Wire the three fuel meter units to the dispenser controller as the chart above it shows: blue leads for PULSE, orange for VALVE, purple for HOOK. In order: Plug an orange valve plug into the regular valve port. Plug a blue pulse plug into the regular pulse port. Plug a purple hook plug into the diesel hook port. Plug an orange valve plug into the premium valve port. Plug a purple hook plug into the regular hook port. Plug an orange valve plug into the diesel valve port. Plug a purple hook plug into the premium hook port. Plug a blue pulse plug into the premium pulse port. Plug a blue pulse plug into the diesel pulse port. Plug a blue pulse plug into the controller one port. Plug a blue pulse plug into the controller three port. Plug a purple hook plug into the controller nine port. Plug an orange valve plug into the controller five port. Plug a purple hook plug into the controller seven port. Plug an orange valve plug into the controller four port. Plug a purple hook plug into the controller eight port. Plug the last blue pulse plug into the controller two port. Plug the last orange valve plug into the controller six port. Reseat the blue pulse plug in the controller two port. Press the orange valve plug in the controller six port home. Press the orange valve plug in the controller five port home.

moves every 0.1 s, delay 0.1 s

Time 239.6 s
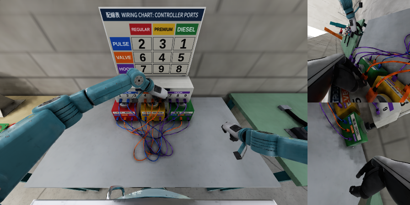C546 R600632317541591512472500596016t515525624i515569625m506543574e632547246 L507605359506591540401501514002t519465624i517442625m506455563e424564304 E500546

L497501509501504500500
L497502508501505500500t499472488
hold
hold
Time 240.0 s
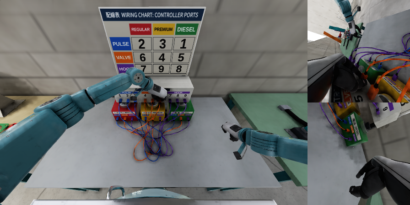C546 R600632317541591512472500596016t515525624i515569625m506543574e632547247 L507605360509591540402501521001t520464624i517441626m506455563e425564304 E500546

Lt497473488
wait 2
L498502503t498486495i502516494
L498502500500500501500t501500500i500501500
L498502499t500501500i500499500
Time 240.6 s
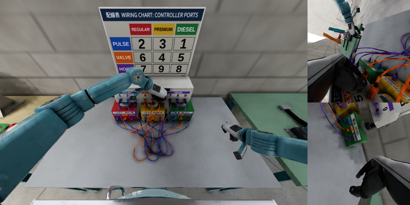C546 R600632317541591512472501596016t515525624i515569625m506543574e632547246 L507605359509591540402501521002t519464624i517440626m506455563e425564304 E500546

L498502499t500502500i500499500
Lt500502500i500499500
L499499497t500503500i500499499
L499489492t499508500i500494499m500502503
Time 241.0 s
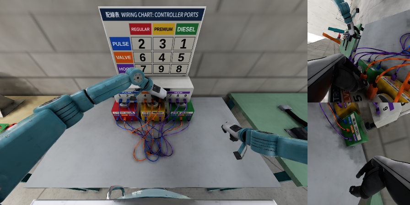C546 R600632317541591511472501596016t515525624i515569625m506543574e632547246 L507605359509591540402500521006t519466624i516437626m506455563e424564303 E500546

L498477486500500499500t497508500i499493499m500501504e486489500
L487471480500498496500t497506500i499494499m500501507
L474473476499496493500t497503500i499499500m500500506
L460483475499494493500m500500506
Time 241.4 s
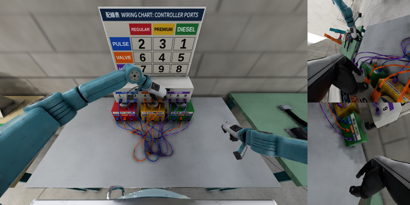C546 R600632317541591511472501596016t515525624i515569625m506543574e632547246 L503596352511591540402503519016t517474624i515430625m506456568e413562301 E500546

L452492477499493493500m500501504
L449497479500493495500m500500502
L449497479500492498500m500500502
L449497479500490501500
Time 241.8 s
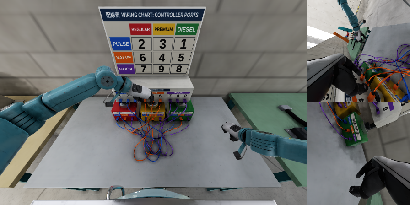C546 R600632317541591511472501596016t515525624i515569625m506543574e632547246 L481592341514590542401512507016t516475624i515431625m506457573e391563288 E500546

L449497479499489503500
L450497479499488505500
L452496480499487506500
L458497482499488507500
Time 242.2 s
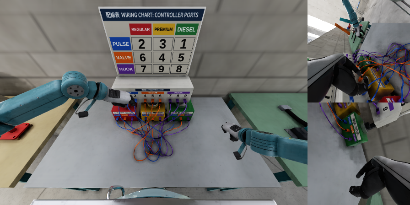C546 R600632317541591511472501596016t515525624i515569625m506543574e632547246 L462590334503590543401507492016t516475624i515431625m506457574e376557273 E500546

L467498486499491507500
L481499493499495504500
hold
hold
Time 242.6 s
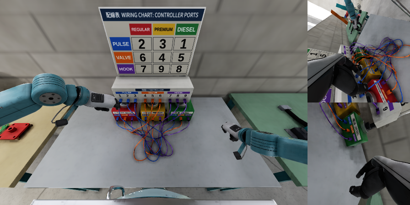C546 R600632317541591511472501596016t515525624i515569625m506543574e632547246 L449590329492590542402500481016t516475624i515431625m506457574e371554266 E500546

hold
L500500500
L503505502i500501500e501499503
L508514505500502500500
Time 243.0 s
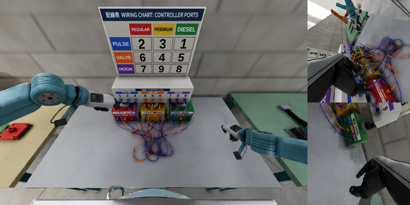C546 R600632317541591511472501596016t515525624i515569625m506543574e632547246 L449590329492591542402500481016t516475624i515431625m506457574e371554267 E500546

L513516515500504500500t500498500i500502500
L516511530500507500500t500494499i501506499m500500498
L516505542500509500500t500498500i500502500m499500500
L515501547500509500500t499500500i499500500m500500501
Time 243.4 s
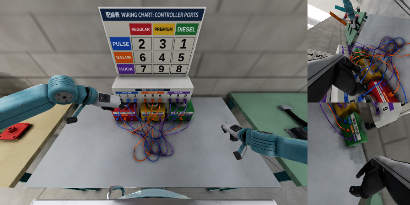C546 R600632317541591511472501596016t515525624i515569625m506543574e632547246 L456595341496591542400500490010t516471624i516435625m506457573e379558277 E500546

L512505543500508500500i499498500m500500501
L509516535501507500500
L505524525501504500500
L501524515
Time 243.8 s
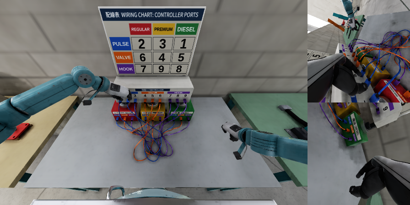C546 R600632317541591511472501596016t515525624i515569625m506543574e632547246 L460600355500591542400500500013t515473624i515434625m506457574e389562286 E500546

L499516507
L500507502
hold
L500500500
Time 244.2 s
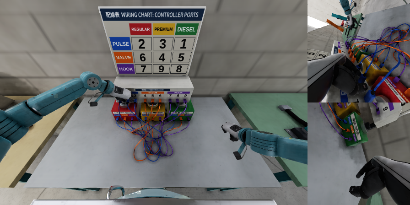C546 R600632317541591511472501596016t515525624i515569625m506543574e632547246 L460605358500591542400500500013t515473624i515434625m506457574e390564287 E500546

Lt500495500i500504500
hold
Lt500495500
Lt500496500i500504500
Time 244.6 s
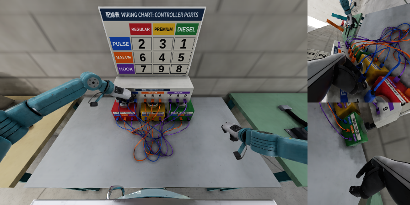C546 R600632317541591511472501596016t515525624i515569625m506543574e632547246 L460605358500591542400500500007t515469624i515437625m506457574e390564287 E500546

Lt500496500i500504500
Lt500496500i500504500
Lt500501500i500501500
L500501500t501491497i502509497m500500499
Lt502482493i503518493m500500497
Lt503475489i505524489
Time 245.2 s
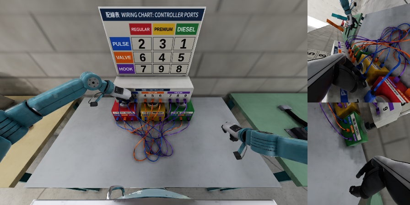C546 R600632317541591511472501596016t515525624i515569625m506543574e632547246 L460605358500591543400500500002t515466624i516440625m506457574e390564286 E500546

Lt502476490i504523490m500500497
Li504523490m500500497
Lm500500497
Lm500500497
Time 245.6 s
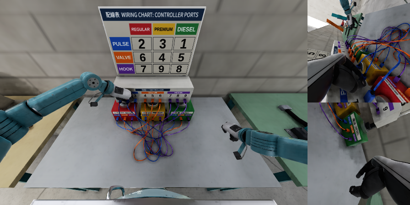C546 R600632317541591511472501596016t515525624i515569625m506543574e632547246 L460605358500590543400500499001t516464624i521441625m506456569e390564286 E500546

Lt502477490i499523489m500500497
L501501498
Lt503476490m500500497
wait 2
L501501498t504476490m500499498
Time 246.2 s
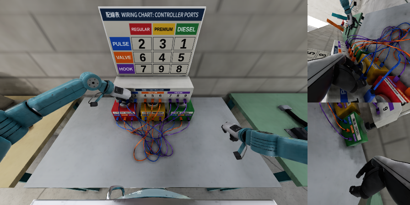C546 R600632317541591511472501596016t515525624i515569625m506543574e632547246 L460605358500590543400500499001t516465624i521441625m506456564e390564286 E500546

L501501497
L501501496
hold
L501501496
hold
Lt506476490i500523489
hold
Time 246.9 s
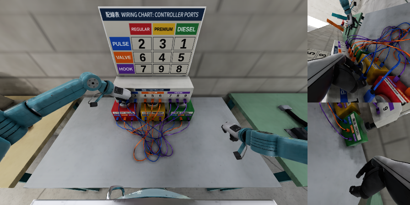C546 R600632317541591511472501596016t515525624i515569625m506543574e632547246 L460605358500590543400500499001t516465624i519441625m506455563e390564286 E500546

hold
Li504522491
hold
L500500497500499500500
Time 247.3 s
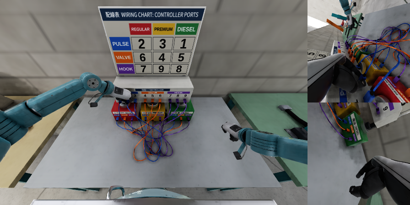C546 R600632317541591511472501596016t515525624i515569625m506543574e632547246 L460605358500590543400500500001t516464624i520441625m506455563e390564286 E500546

L501501495499496500500i500524489
L501501493499498500500
L501501493499505500500
L500500494t508476490i503523490
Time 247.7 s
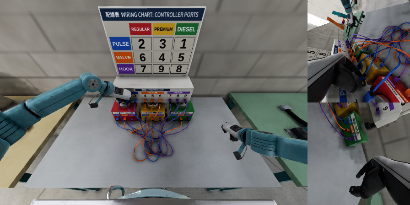C546 R600632317541591511472501596016t515525624i515569625m506543574e632547246 L460606357500590543400500499001t514464624i516441625m506455563e389564285 E500546

L501500493499498500500
L501500491499495500500
L501501489500500500500t507476490i500524489
L500500491500504500500e495496497
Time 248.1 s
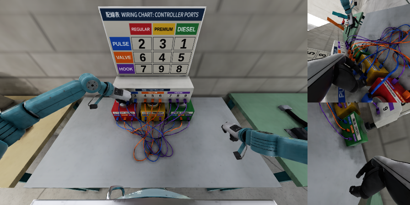C546 R600632317541591511472501596016t515525624i515569625m506543574e632547246 L460606354500590543400500499001t518464624i518441625m506455563e388564285 E500546

L500500494
L500500496i504522490
L500500497t500477490
hold
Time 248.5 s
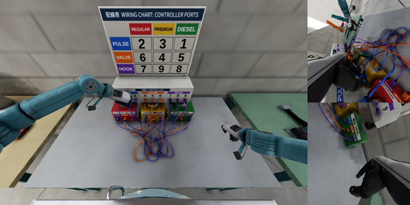C546 R600632317541591511472501596016t515525624i515569625m506543574e632547246 L460606352500591542400500500001t523464624i516441625m506455563e387563284 E500546

hold
Lt497478491
hold
hold
hold
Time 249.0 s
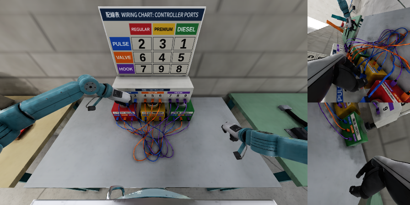C546 R600632317541591511472501596016t515525624i515569625m506543574e632547246 L460606352500591542400500500001t521464624i516440625m506455563e387563284 E500546

hold
L501500501t497480492i504522491
Lt496482493i503519492
L502500502t496484494i503518493
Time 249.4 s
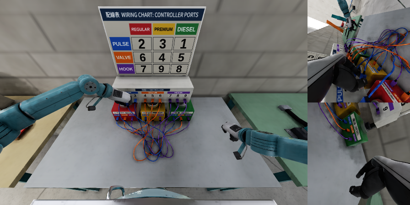C546 R600632317541591511472501596016t515525624i515569625m506543574e632547246 L460606352500591542400500500001t520464624i516440625m506455563e387563284 E500546

Lt497485495i503517494
L501500501t499486495i503516494
Lt500486495i503515494
Lt500487495
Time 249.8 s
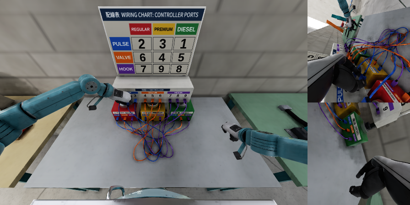C546 R600632317541591511472501596016t515525624i515569625m506543574e632547246 L461606353500591542400500500002t517465624i516440625m506455563e387563284 E500546

Li502514495
Lt500487496
hold
hold
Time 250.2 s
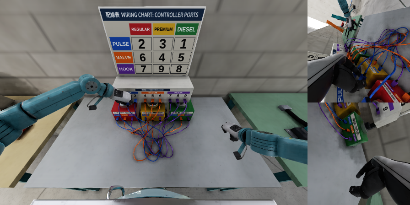C546 R600632317541591511472501596016t515525624i515569625m506543574e632547246 L461606353500591542400500500002t516465624i516440625m506455563e387563284 E500546

L499499502499502502500
L498499503497505503500
L498499503496507504500
L498499503496506504500
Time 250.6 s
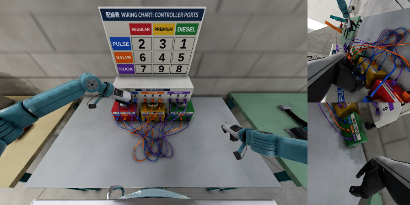C546 R600632317541591511472501596016t515525624i515569625m506543574e632547246 L460606354500592540400497505002t516465624i516440625m506455563e389562287 E500546

L499499504497504502500t500488496
L499499505
L500500506
L500500506
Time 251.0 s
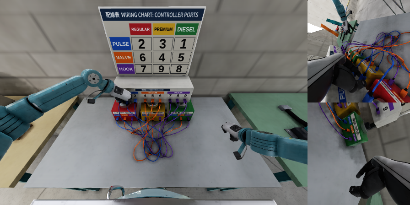C546 R600632317541591511472501596016t515525624i515569625m506543574e632547246 L460605355499593537401495510002t516465624i516440625m506455563e392562289 E500546

hold
L499499503
hold
hold
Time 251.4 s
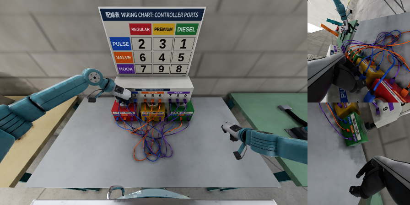C546 R600632317541591511472501596016t515525624i515569625m506543574e632547246 L460605356499593536401495510002t516465624i516440625m506455563e392562290 E500546

hold
hold
L499500504501503500500t500480492i503521491
L499500505501506500500t501474489i505527488
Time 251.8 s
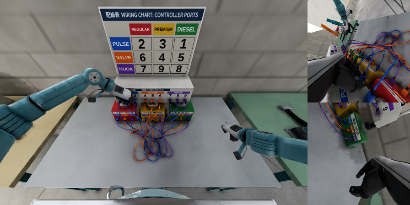C546 R600632317541591511472501596016t515525624i515569625m506543574e632547246 L460605357500593537401495512002t516465624i516440625m506455563e393562290 E500546

L498500506500506500500t501474488i505527487
L498500507500506500500i506528487
L498500507500505500500t500474489
L499500507501505500500
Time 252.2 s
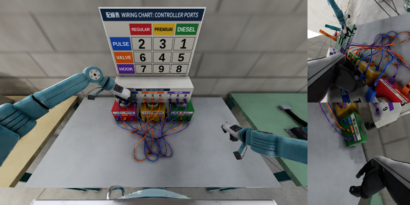C546 R600632317541591512472501596016t515525624i515569625m506543574e632547246 L460605358503593536402495521001t518464624i516440625m506455563e395562292 E500546

L498500508501505500500
L498500508501504500500
L498500508501504500500
L498500508501504500500
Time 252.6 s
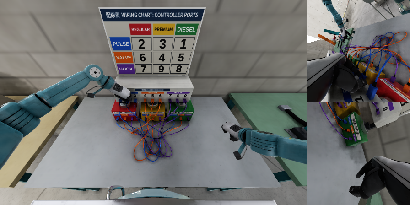C546 R600632317541591512472500596016t515525624i515569625m506543574e632547246 L459605359506593536404496528000t518463624i516440625m506455563e396562293 E500546

L499500508501504500500
L499501509501503501500
Lt496476489
L499501507501500500500
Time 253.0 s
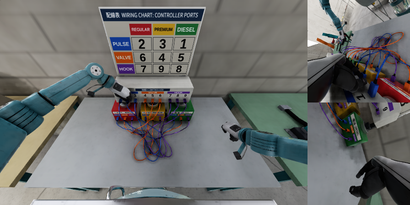C546 R600632317541591512472500596016t515525624i515569625m506543574e632547247 L460605360507593535406495532000t521462623i515439625m506455563e398562294 E500546

hold
Lt494477490i506530486
hold
L499501504t496488496i503516495
L498501501t500499500i500501500
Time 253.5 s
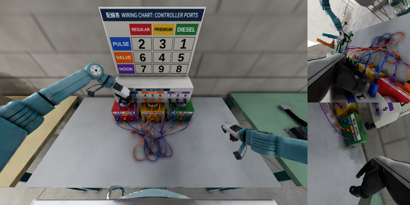C546 R600632317541591512472500596016t515525624i515569625m506543574e632547246 L460605360507593536406495532000t521462623i516439626m506455563e398562294 E500546

L499501499t500501500i500499500
L499502498t500502500i500499500
Li500499499
L499501498t500502499i500498499
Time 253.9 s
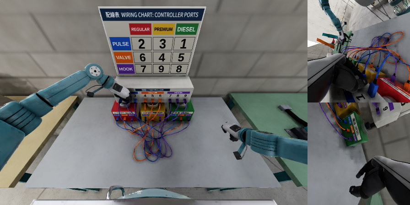C546 R600632317541591511472501596016t515525624i515569625m506543574e632547246 L459605359507593536405495532004t521464624i515436626m506455563e397562293 E500546

L500495495t498508500i500494499m500500502
L500486491t496509501i500494500m500501507
L499477486500497500500t496508501i500496500m500500506
L498474481501492499500t496505501i499500500m500500506
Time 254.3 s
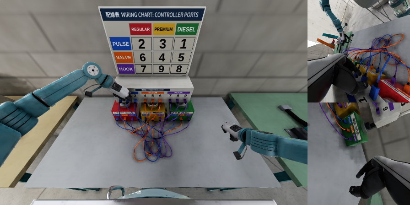C546 R600632317541591511472501596016t515525624i515569625m506543574e632547246 L459600355507593536405495530014t518472624i515430625m506456568e394560291 E500546

L494477477501488499500i500502500m500500502e473488481
L488484473502486498500m500500502
L484490471502484498500m500500502
L482494470502484498500
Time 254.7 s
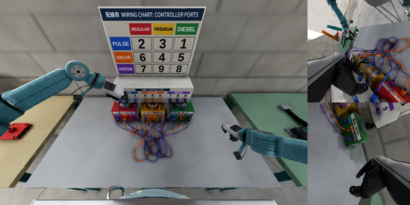C546 R600632317541591511472501596016t515525624i515569625m506543574e632547246 L454593344501592540401496510016t516475625i515432625m507456571e381556281 E500546

L482495470501484498500m500500502
L483495471501485498500m500500502
L485495474502486498500
L487496479501488498500
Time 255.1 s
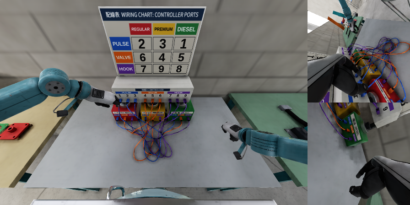C546 R600632317541591511472501596016t515525624i515569625m506543574e632547246 L447590332494590542401499488016t516475625i515432625m507456573e371552267 E500546

L491498486500492499500
L496500493
hold
L500500501500500500500
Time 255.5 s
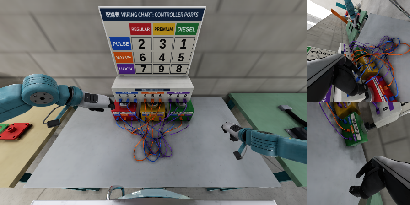C546 R600632317541591511472501596016t515525624i515569625m506543574e632547246 L444590329491590542402500481016t516475625i515432625m507456574e369551262 E500546

hold
R499498500
R493490503500497500500
R485480507500494500500i500499500
R478470510500489500500t500504499i500497499
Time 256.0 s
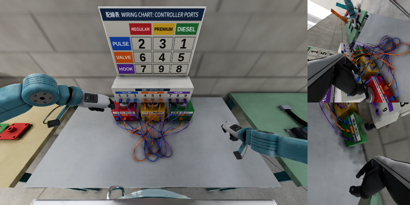C546 R597627319540591513468501595016t515525624i515569625m506543574e632546246 L444590329491590542402500480016t516475625i515432625m507456574e369551262 E500546

R473463512500485500500t500501500i500499500
R471460515501483500500t500504499i500497499
R469460516501483500500t500499501i500501501
R466463516500483500500t500502500i500499500e497492517
